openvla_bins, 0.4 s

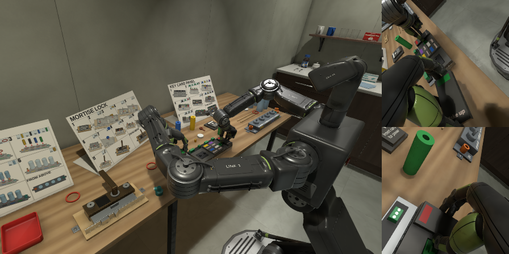R 197 76 1206, -10 84 53, 72 -31 63, 36, tips 15 23 124, 23 74 125, 6 74 124, -10 43 56, -22 41 51. L -68 111 882, -6 87 49, -82 24 -52, 84, tips 15 2 125, 24 -96 126, 6 -97 125, -10 -43 56, -22 -42 51. Base. Camera 703, 7 -86 -50

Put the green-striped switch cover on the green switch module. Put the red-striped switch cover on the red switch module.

128 128 128 128 128 128 55 128 128 128 128 128 128 128 128 128 128 128 128 128 128 128 128 128 129 128 128 128 183 128 128 128 128 128 128 128 128 128 128 128 128 128 128 128 128 128 128
